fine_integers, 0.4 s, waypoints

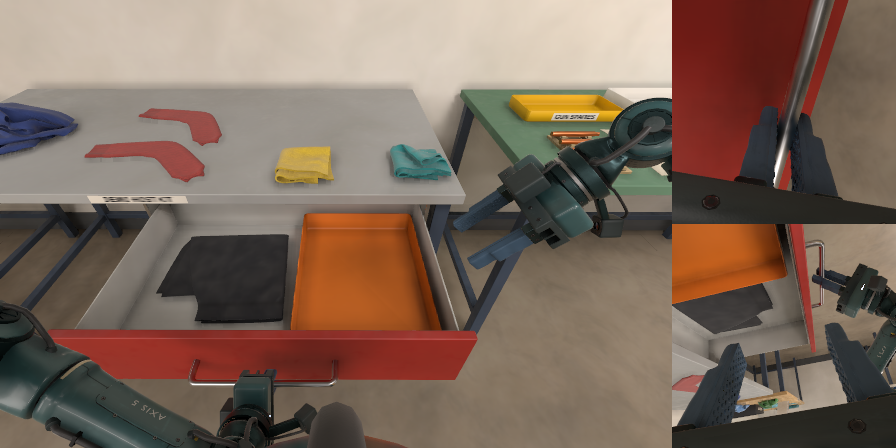R 430 -185 329, 0 67 -74, -100 0 0, 60. L 354 115 61, 76 -2 -65, -65 0 -76, 12. Base. Head 0 41. Camera 114 0 636, 75 0 -66, 0 -100 0
43004,-18471,32855,-17891,17926,6875,6041,35366,11523,6068,-17054,17178,-8127,1167,0,0,0,17,7202

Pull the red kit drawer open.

42999,-18427,32837,-17895,17928,6869,6041,34156,11813,6072,-17144,17076,-8055,44,-27,17,0,15,7206
